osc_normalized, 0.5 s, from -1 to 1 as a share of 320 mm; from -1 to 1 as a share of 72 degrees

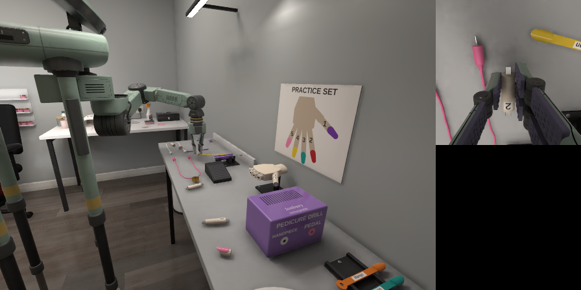R 599 -25 52, 0 0 -100, 95 -33 0, 16. Base. Camera 77 -890 397, 58 76 -30, 80 -60 1

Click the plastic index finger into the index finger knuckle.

[-0.054, -0.201, 0.215, -0.001, 0.001, -0.595, 1.00, 0.000, 0.000, 0.000]
